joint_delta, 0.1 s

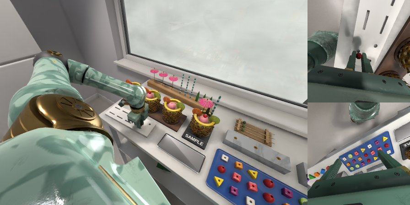R joints 108 45 -94 124 -114 108 -136, 375 -165 251, 0 1 -100, 0 100 1, 110. L joints 44 91 -71 126 91 -74 -9, 293 416 51, 1 0 -100, 94 35 1, 17. Torso joints 367. Base. Head 52 42. Camera 108 66 569, 46 58 -68, 78 -62 0

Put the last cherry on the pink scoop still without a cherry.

R500500500499500500500500 L540502555511596406519498 E499500
